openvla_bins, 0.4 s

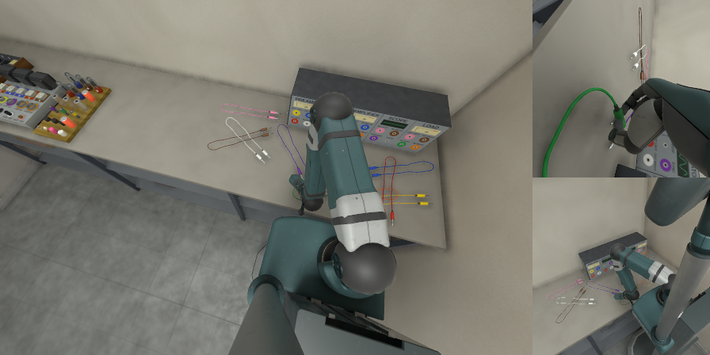R 170 19 974, 42 -4 91, -71 -64 30, 4, tips 18 32 107, 18 58 108, 6 45 63. Base. Camera 1778, 0 -41 -91

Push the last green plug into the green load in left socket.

183 133 104 118 157 127 0 128 128 128 128 128 128 128 128 128 128 128 128
